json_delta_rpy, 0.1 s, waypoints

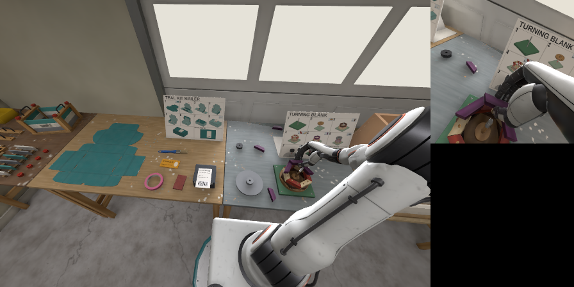R 514 -266 118, 1 26 -97, 100 1 2, 17, tips 22 48 176, 34 86 178, 9 86 177, -14 61 79, -31 60 72. Base. Camera 19 162 799, 65 6 -76, 9 -100 0

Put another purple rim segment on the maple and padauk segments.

{"arm": {"position": {"x": -2.2, "y": 0.6, "z": -7.7}, "rotation": {"roll": 0.4, "pitch": 0.5, "yaw": 0.2}, "grip": 0.02, "thumb": {"thumb_x": 0.5, "thumb_y": 11.6, "thumb_z": -3.4}, "index": {"index_x": -0.6, "index_y": -4.8, "index_z": -1.2}, "middle": {"middle_x": -0.9, "middle_y": -6.3, "middle_z": -2.1}, "ring": {"ring_x": -0.4, "ring_y": -0.4, "ring_z": 0.4}, "little": {"little_x": 0.5, "little_y": 0.0, "little_z": 0.1}}, "base": {"forward": -0.3, "left": 0.1, "turn_left": 0.0}}
